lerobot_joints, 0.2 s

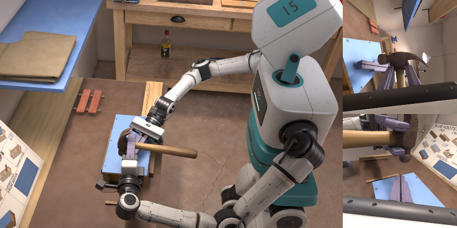R joints 60 23 -74 90 -123 26 6, 585 112 951, 47 78 -40, 86 -51 0, 2. L joints 45 30 -22 65 125 -82 12, 566 115 1063, 5 -100 0, -1 0 100, 31. Torso joints 370. Base. Camera 469 995 1974, -2 -75 -66, -100 -2 6
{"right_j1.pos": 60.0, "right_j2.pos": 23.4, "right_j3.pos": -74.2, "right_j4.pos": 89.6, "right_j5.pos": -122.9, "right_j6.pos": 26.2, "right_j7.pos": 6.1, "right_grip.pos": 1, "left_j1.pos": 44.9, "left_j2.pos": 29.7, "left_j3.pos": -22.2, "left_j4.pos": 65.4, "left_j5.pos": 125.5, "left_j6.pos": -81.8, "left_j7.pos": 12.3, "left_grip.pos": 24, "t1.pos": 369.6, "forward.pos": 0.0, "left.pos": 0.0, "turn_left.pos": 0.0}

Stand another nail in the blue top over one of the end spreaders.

{"right_j1.pos": 61.3, "right_j2.pos": 22.9, "right_j3.pos": -74.6, "right_j4.pos": 89.2, "right_j5.pos": -122.0, "right_j6.pos": 29.1, "right_j7.pos": 6.5, "right_grip.pos": 3, "left_j1.pos": 44.9, "left_j2.pos": 29.7, "left_j3.pos": -22.2, "left_j4.pos": 65.5, "left_j5.pos": 125.5, "left_j6.pos": -81.7, "left_j7.pos": 12.4, "left_grip.pos": 1, "t1.pos": 369.6, "forward.pos": 0.0, "left.pos": -0.1, "turn_left.pos": 0.0}
